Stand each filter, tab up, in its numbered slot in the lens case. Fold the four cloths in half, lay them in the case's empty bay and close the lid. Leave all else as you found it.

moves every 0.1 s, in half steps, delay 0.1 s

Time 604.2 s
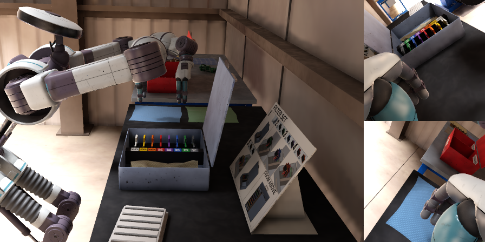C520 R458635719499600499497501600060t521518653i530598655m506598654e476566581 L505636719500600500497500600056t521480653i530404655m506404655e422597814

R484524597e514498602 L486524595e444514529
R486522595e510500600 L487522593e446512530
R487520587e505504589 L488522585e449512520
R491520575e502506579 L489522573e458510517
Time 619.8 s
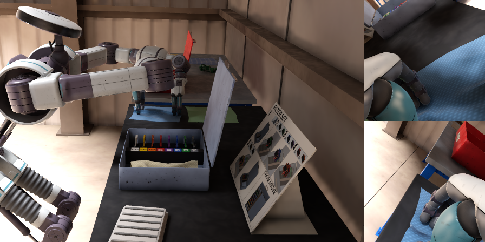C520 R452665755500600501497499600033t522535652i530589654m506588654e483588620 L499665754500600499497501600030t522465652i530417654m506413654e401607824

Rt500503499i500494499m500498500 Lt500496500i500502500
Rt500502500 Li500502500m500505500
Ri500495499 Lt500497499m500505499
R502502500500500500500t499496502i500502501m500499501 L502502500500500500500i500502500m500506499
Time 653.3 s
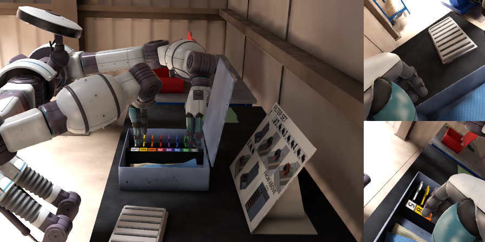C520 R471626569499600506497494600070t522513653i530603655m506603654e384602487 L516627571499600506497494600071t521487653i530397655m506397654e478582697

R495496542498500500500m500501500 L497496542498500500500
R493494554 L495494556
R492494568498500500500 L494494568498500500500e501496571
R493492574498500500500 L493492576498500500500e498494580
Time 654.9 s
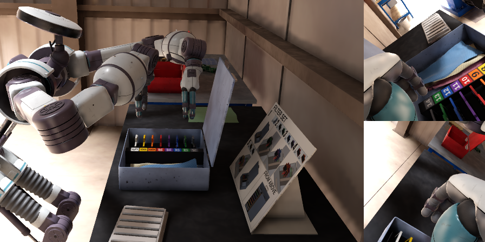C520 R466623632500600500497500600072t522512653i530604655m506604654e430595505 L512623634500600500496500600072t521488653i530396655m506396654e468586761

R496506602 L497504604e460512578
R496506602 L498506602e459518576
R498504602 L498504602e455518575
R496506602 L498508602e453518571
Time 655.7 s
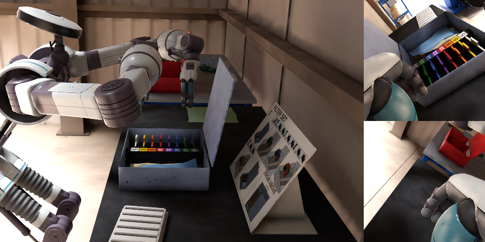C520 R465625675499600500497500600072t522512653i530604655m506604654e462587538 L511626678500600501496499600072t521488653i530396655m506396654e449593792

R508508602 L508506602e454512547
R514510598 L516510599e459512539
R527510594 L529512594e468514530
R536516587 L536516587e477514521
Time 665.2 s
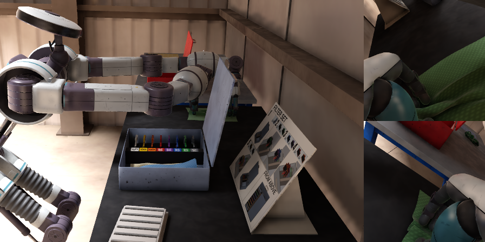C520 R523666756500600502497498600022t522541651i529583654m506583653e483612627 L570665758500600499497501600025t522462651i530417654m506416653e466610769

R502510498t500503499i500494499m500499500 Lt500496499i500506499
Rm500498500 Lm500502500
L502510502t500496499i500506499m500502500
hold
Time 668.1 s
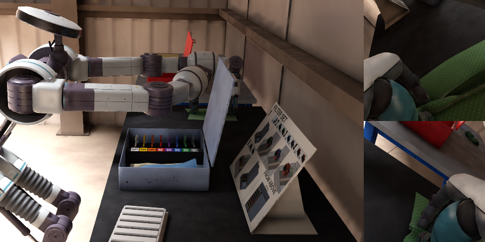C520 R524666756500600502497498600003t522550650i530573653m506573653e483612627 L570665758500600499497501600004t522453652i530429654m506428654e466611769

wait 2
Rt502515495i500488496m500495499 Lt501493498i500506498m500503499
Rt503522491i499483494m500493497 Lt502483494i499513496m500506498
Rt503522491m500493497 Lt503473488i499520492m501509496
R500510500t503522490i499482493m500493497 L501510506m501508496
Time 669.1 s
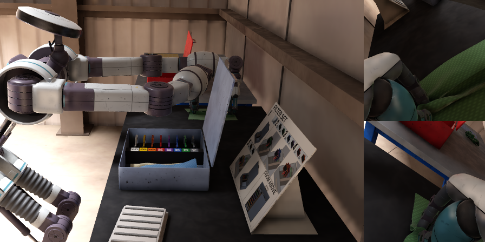C520 R523666756500600502497498600000t521553650i529572653m506571653e483612627 L570665758500600499497501600000t522448651i529430654m506433652e466611769

Lm500507497
Lt503475489i498521491m500507497
Rt504522491
hold
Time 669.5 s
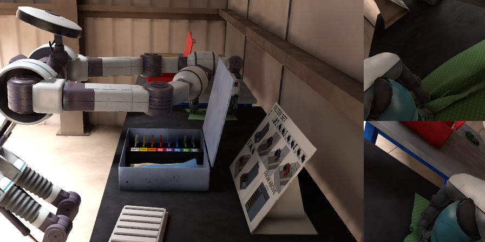C520 R524666756500600502497498600000t521553650i529572653m506571653e483612627 L570665758500600499497501600000t522448651i531430654m506435652e466610769

Ri500481493
R502510502m500492497 Li499522491
R502504502 L502504502
R500498500t503523490i499481492m500491496 L502498502m501506497
R500492500i499481492 L502492502t502474488m501506497
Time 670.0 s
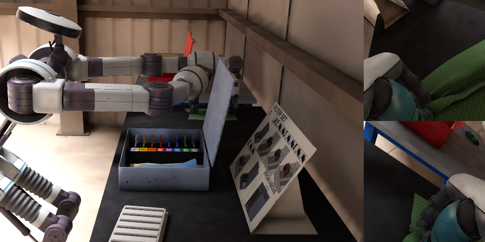C520 R524665756500600501497499600000t522553651i530571654m506569653e483612627 L570665759500600499497501600000t523448651i532431654m506436652e466610770

R500488500t503524489i499481492 L502488500
R500484500498500500500 L500484498
R500484500 L500484498
R502484500 L500484500
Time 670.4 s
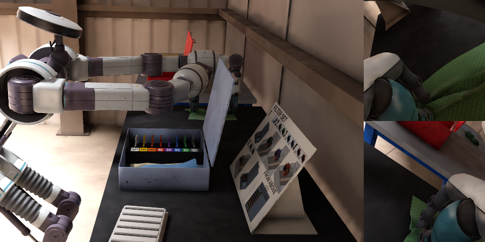C520 R524662756500600501497499600000t522554650i531571654m506567652e483610627 L570662758500600499497501600000t523448651i532431654m506436652e466609769

R502484500 L500486500
R500482500 L500484500502500502500
R498480500 L500480498
R498476498 L500478498
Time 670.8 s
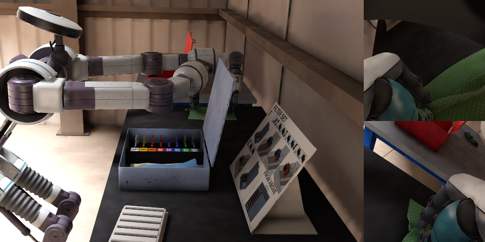C520 R524659756500600500496500600000t522554650i531571654m506567652e483608627 L570658758499600500497500600000t523448651i532431654m506436652e466607769

R500474498e502478502 L498478498
R500474500498500500500 L498476498
R498476500 L500476498
R498478500 L500478500500498500500
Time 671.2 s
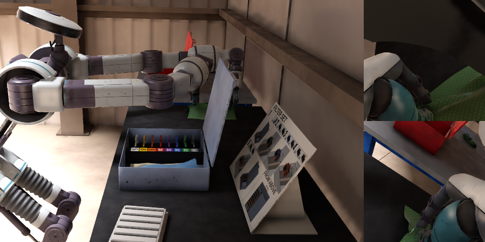C520 R524653756500600500496500600000t522554650i531571654m506567652e483604627 L570653758499600500497500600000t523448651i532431654m506436652e466605769

R500480498 L500482498
hold
L500496500
hold
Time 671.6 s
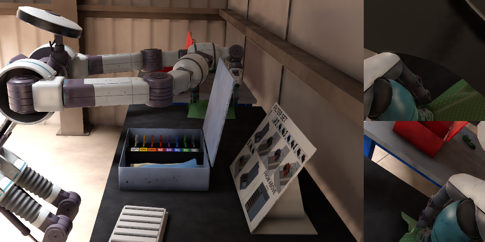C520 R523651756500600500496500600000t522554650i531571654m506567652e483603627 L570651758499600500496500600000t523448651i532431654m506436652e466604769

hold
R500500500
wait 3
R500492500 L498492500
R500482498 L498484498
R498476498 L498476498
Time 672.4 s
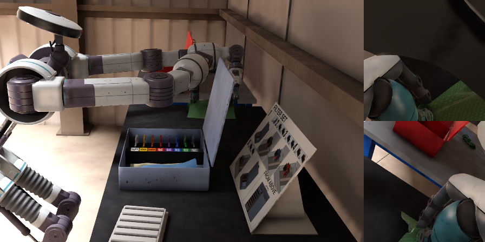C520 R524650756500600500496500600000t522554650i531571654m506567652e483602627 L570650758499600500496500600000t523448651i532431654m506436652e466603770

R498476498 L498476498
R498476498500502500500 L498476500
R498476500 L498476500
R498476500 L498476500500502500500
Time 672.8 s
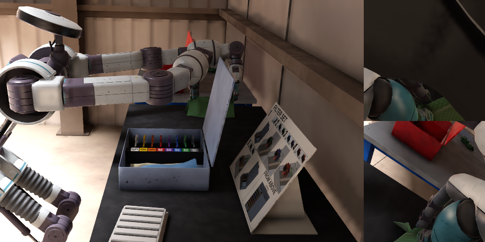C520 R523645755500600500497500600000t522554650i531571654m506567652e483600627 L570646757499600500496500600000t523448651i532431654m506436652e465601770

R498476500 L496476498
R500476498e498482502 L498476498e494482503
R500478498e498482496 L498476500
R498476498e498480496 L498476500
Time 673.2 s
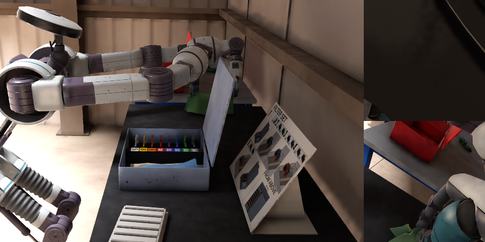C520 R523639755500600500497500600000t522554650i531571654m506567652e483597627 L569640757500600500497500600000t523448651i532431654m506436652e465597770

R496476498e498472498 L496478498500500500500
R495476495e497466490 L493476493
R489478491e500470486 L489476491
R485478488e500478482 L485476488
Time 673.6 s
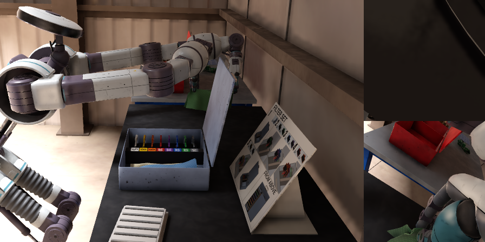C520 R522635754500600500497500600000t522554650i531571654m506567652e482591625 L568635756500600500497500600000t523448651i532431654m506436652e464596772

R485476488 L483476488
R486478486e502496482 L483478488
R485478488e502498484 L485478488
R485478488 L485478488
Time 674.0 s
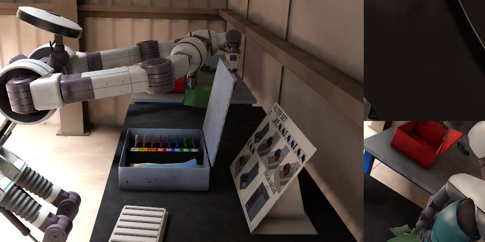C520 R519630752500600500497500600000t522554650i531571654m506567652e483589621 L565630754500600500497500600000t523448651i532431654m506436652e460594777

R485476488 L483478488
R485478488 L483480488
R487482490 L487480490
R493490493
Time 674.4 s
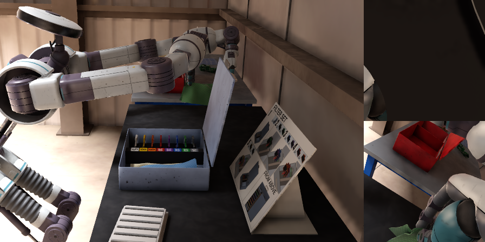C520 R516625749500600500497500600000t522554650i531571654m506567652e483586618 L561626751500600500497500600000t523448651i532431654m506436652e458593781

L498496498
hold
hold
hold
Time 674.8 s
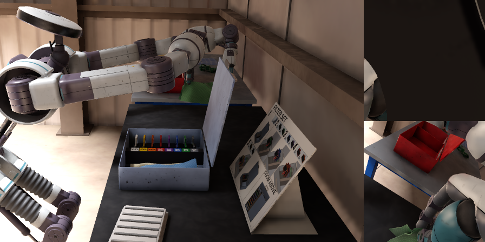C520 R515624749500600500497500600000t522554650i531571654m506567652e483586618 L561625751500600500497500600000t523448651i532431654m506436652e458593781

L500500500
hold
hold
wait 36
R491496493 L491496493
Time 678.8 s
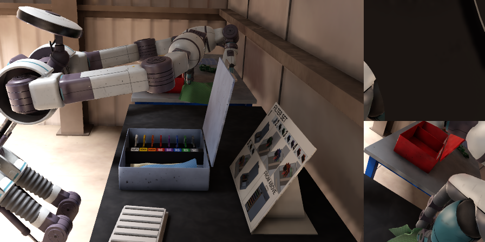C520 R515624749500600500497500600000t522554650i531571654m506567652e483586618 L561625751500600500497500600000t523448651i532431654m506436652e458593781

R480494483 L482492484
R471488474 L471488474
R464486467 L463486469
R460484465e502482454 L458486465
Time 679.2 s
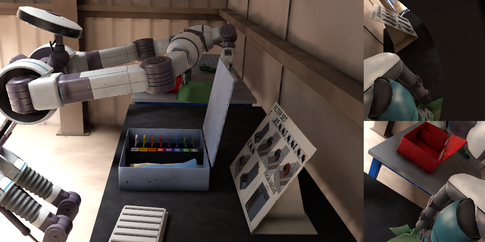C520 R510622744500600500497500600000t522554650i531571654m506567652e483585611 L556623746500600500497500600000t523448651i532431654m506436652e454594786

R460486463e498480451 L458486465
R460486463 L458484465
R458486463 L458484465e477494525
R458486463 L458486465e475494525
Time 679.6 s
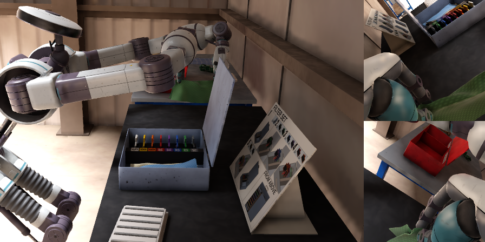C520 R501619737500600500497500600000t522554650i531571654m506567652e482581601 L547620739500600501497499600000t523448651i532431654m506436652e448593793

R458484465 L458484465e475494523
R460486465 L458484465
R460482463 L460484465
R458486463 L460486463
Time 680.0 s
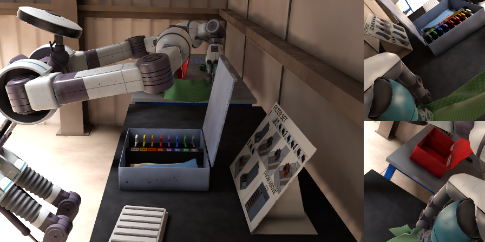C520 R492616729500600500497500600000t522554650i531571654m506567652e481579592 L538616731500600500497500600000t523448651i532431654m506436652e444592797

R460486463e492486463 L460486465
R460486463e491484461 L458486463500500500500
R462486461e491488461 L460486461
R463488457e491492461 L463486459
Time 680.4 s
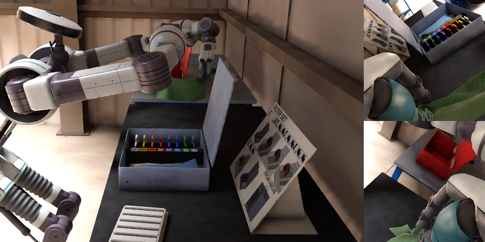C520 R484613722500600500497500600000t522554650i531571654m506567652e479576584 L530613723501600501497499600000t523448651i532431654m506436652e440592800

R465488455e489490458 L465488457
R468490452e488494450 L468490452
R468490448e486496448 L468492446
R471492442e484498446 L469492442
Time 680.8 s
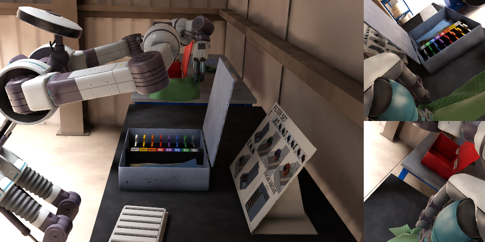C520 R477611712500600501497499600000t522554650i531571654m506567652e477575574 L523611714501600501497499600000t523448651i532431654m506436652e440590800

R473494438e483502442 L471494440
R477494439e481500443 L475492441
R477496439e479502441 L477496439
R479496437e477504441 L479496439
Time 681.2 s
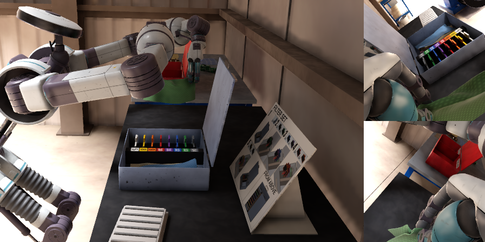C520 R471609699500600501497499600000t522554650i531571654m506567652e472575561 L517610701500600501497499600000t523448651i532431654m506436652e442589798

R479494437 L479496437
R479496437 L477496437e516488482
R479496439 L477496437e516488482
R481496437 L481496437e521490476
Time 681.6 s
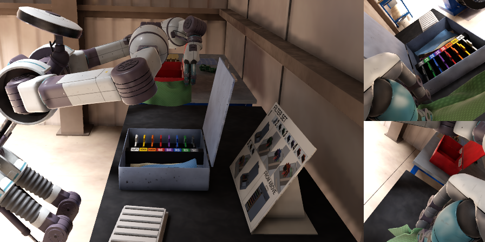C520 R467609686500600501497499600000t522554650i531571654m506567652e467576549 L513609688500600501497499600000t523448651i532431654m506436652e446586794

R486498436 L486500436e523488473
R492500433 L492502433
R498498431 L498498431
R502500430e461520437 L501500430
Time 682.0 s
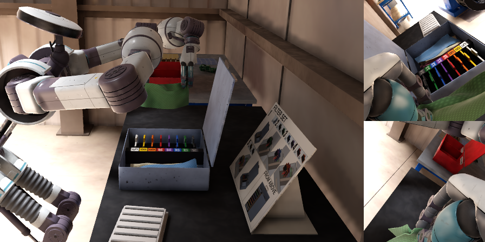C520 R465608674500600501497499600000t522554650i531571654m506567652e462579539 L511609676500600500497500600000t523448651i532431654m506436652e450585789

R504502430e459514443 L502500430
R504502430e457516442 L504500430
R504502430e456520444 L504502430
R504502430e454522444 L505502428
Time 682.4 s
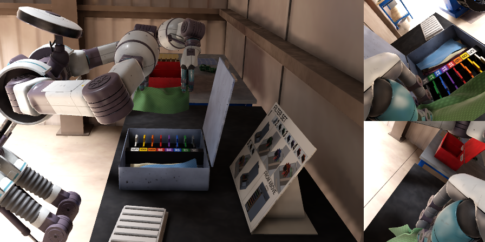C520 R465608657500600501497499600000t522554650i531571654m506567652e450584524 L511609659500600500497500600000t523448651i532431654m506436652e458582777

R504500430e452520446 L503502428
R504502430e453518454 L502504430
R504500430e451518454 L504500430
R506500430e449516456 L504500430
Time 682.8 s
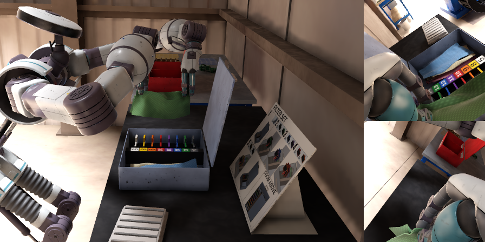C520 R466609642500600501497499600000t522554650i531571654m506567652e440588513 L512609644500600500497500600000t523448651i532431654m506436652e464580766

R504502430500500502500e447514457 L502502430
R504502430 L504502430
R504500430 L505500428
R504502430 L505502428e521488440
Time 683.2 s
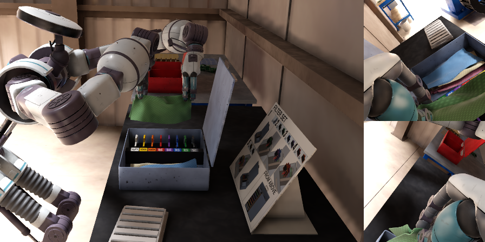C520 R467609629500600501497499600000t522554650i531571654m506567652e431591506 L513609631500600500497500600000t523448651i532431654m506436652e468579757

R506500430 L504502430e519486440
R504500430 L504502430e517490442
R504500430 L502500430e517496440
R504502430 L502502430e515494439
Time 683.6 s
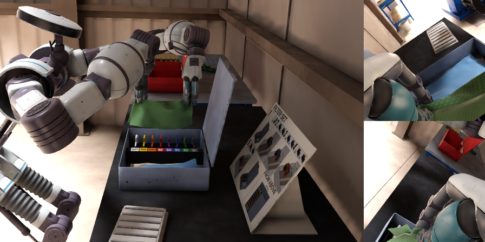C520 R467609614500600501497499600000t522554650i531571654m506567652e419594499 L514610616500600500497500600000t523448651i532431654m506436652e473577745

R506502432 L504500430e514492437
R504502438 L504500436e511494443
R503502446 L503504446e508496453
R503506460 L503506460
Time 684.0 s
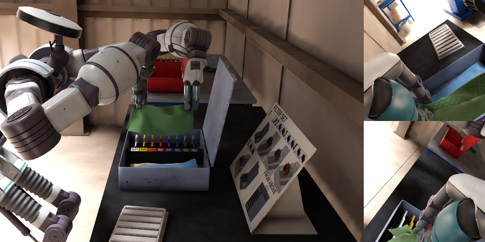C520 R468610599500600501497499600000t522554650i531571654m506567652e407597493 L514610601500600500497500600000t523448651i532431654m506436652e476575729

R503512472 L503512472
R504518482 L504520482
R504522484 L504524486
R504522486 L502522486
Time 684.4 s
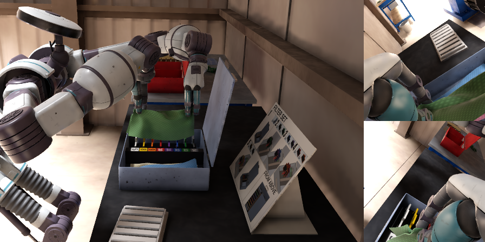C520 R469613594500600501497499600000t522554650i531571654m506567652e403599492 L515614596500600500497500600000t523448651i532431655m506436652e477577725

R503518488 L502518486
R501512492 L501512490
hold
hold
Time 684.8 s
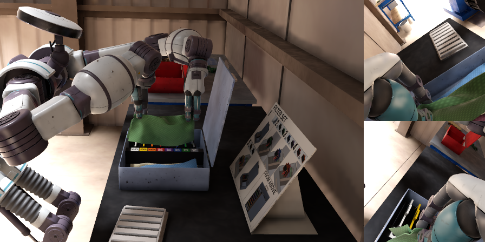C520 R469616592500600500497500600000t522554650i531571654m506567652e401599491 L515616594500600500497500600000t523448651i532431655m506436652e477579723

hold
hold
hold
hold
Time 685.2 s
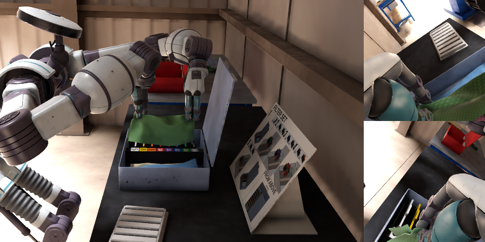C520 R469616592500600500497500600000t522554650i531571654m506567652e401599491 L515616594500600500497500600000t523448651i532431655m506436652e477579723

hold
hold
R502506498 L502506500
R504514498500498500500 L504514498500500502500
R506522497 L504522497
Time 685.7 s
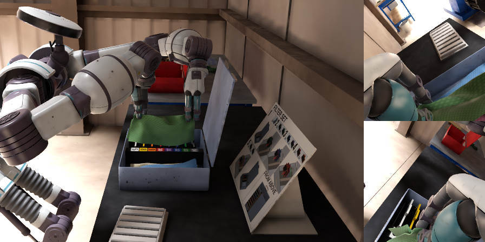C520 R469617592500600500497500600000t522554650i531571654m506567652e401600491 L516617594500600500497500600000t523448651i532431655m506436652e478580723

R507526495 L504528497
R505528495 L504528497e502510498
R502526496e492500497 L502526496e502506498
R502524498 L502524498
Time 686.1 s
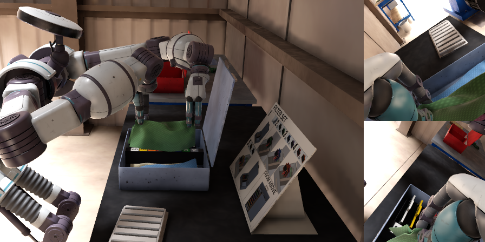C520 R471622591500600500496500600000t522554650i531571654m506567652e400601490 L516623593499600500497500600000t523448651i532431655m506436652e478582723

R502522498 L500524498
R500526498 L500526498
R500522496502500500500 L500524496502500500500
R500522496504500500500 L500522498
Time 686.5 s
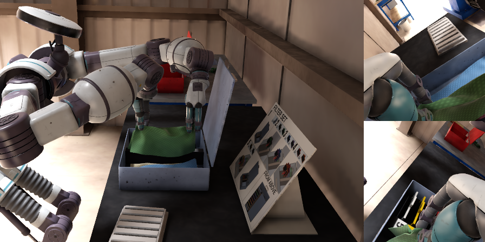C520 R471627591500600500496500600000t522554650i531571654m506567652e399601490 L517627593499600500497500600000t523448651i532431655m506436652e479584723

R498520496504500500500 L498520498504500498500
R498518498504500500500 L500518498504500498500
R500518498504500500500 L499518494504500500500
R501518494504500500500 L501518492504500500500
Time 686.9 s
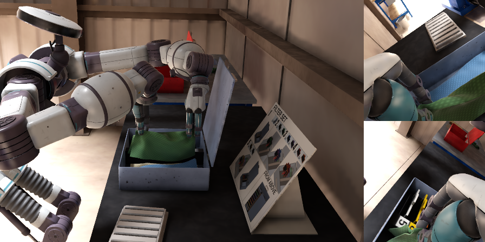C520 R471631590499600503496497600000t522554650i531571654m506567652e396603489 L517632592500600503497497600000t523448651i532431655m506436652e479586721

R501514490504500500500 L501516490506500501500e500490480
R500512484506500499500 L502512486506500501500e498490480
R500512482506500499500 L500508482504500498500
R500510480506502501500 L499508478504500498500
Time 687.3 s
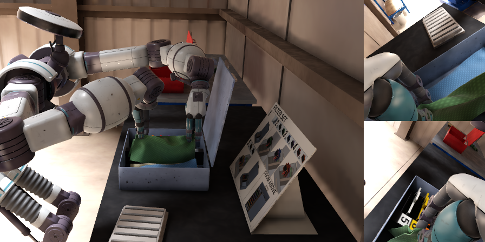C520 R471634588499600506496494600000t522554650i531571654m506567652e393603489 L517635591499600506497494600000t523448651i532431655m506436652e479585718

R500512480 L501514478506500501500
R503512478504500500500 L503514478506500501500
R503514478506500501500 L501514478
R500512480506500501500 L500514480504500498500
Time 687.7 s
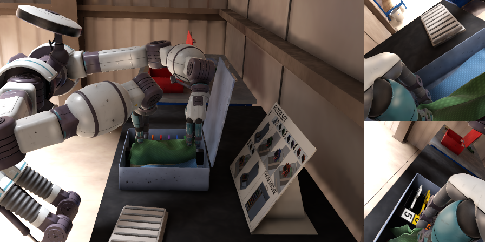C520 R471637583499600510497490599000t522554650i531571654m506567652e387603487 L517637586499599510497490599000t523448651i532431654m506436652e479585710

R498512480504500500500 L498514480506500499500
R501514478504500500500 L499514478
R501516478504500500500 L501514478504500500500
R501516478504500500500 L501516478504500500500
